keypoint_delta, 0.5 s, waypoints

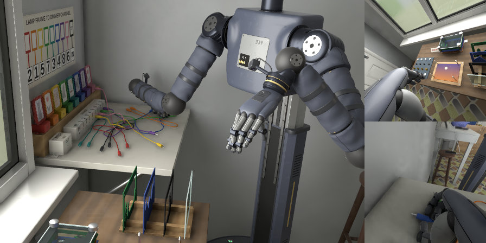R -60 649 1888, 9 86 50, 98 0 -18, 8, tips 17 31 106, 18 63 108, 7 43 74, -10 40 66, -21 39 59. L 185 386 952, 0 100 0, 79 0 61, 96, tips 15 12 123, 21 -106 124, 4 -106 125, -13 -107 122, -28 -104 102. Base. Camera 646, 2 34 94, 100 -5 0

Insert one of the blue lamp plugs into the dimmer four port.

R501503501506500498493500501t500505500i500495500m500500500r500501500l500500500 L500500500 B500500500
